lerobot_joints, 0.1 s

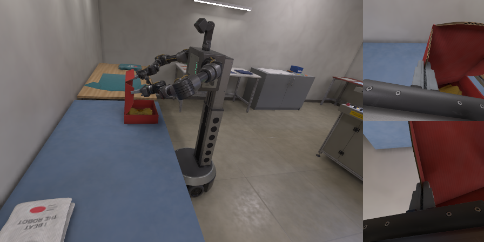R joints 65 50 -89 123 7 -50 -107, 608 -165 261, 87 38 -31, -41 91 -2, 2. L joints 81 47 -114 125 25 -56 -106, 600 162 261, 89 -34 -31, -36 -93 -2, 2. Torso joints 791. Base. Camera 622 1415 714, -27 -84 -46, -96 24 12
{"right_j1.pos": 64.7, "right_j2.pos": 50.1, "right_j3.pos": -88.8, "right_j4.pos": 123.1, "right_j5.pos": 6.7, "right_j6.pos": -50.3, "right_j7.pos": -106.7, "right_grip.pos": 2, "left_j1.pos": 80.6, "left_j2.pos": 46.6, "left_j3.pos": -114.3, "left_j4.pos": 125.0, "left_j5.pos": 24.7, "left_j6.pos": -56.3, "left_j7.pos": -105.9, "left_grip.pos": 2, "t1.pos": 790.5, "forward.pos": 0.0, "left.pos": 0.0, "turn_left.pos": 0.0}

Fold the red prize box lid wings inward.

{"right_j1.pos": 61.2, "right_j2.pos": 46.2, "right_j3.pos": -87.8, "right_j4.pos": 124.1, "right_j5.pos": 16.5, "right_j6.pos": -59.5, "right_j7.pos": -114.6, "right_grip.pos": 0, "left_j1.pos": 75.7, "left_j2.pos": 42.3, "left_j3.pos": -112.0, "left_j4.pos": 125.5, "left_j5.pos": 37.8, "left_j6.pos": -65.4, "left_j7.pos": -117.3, "left_grip.pos": 0, "t1.pos": 790.5, "forward.pos": 0.0, "left.pos": 0.0, "turn_left.pos": 0.0}
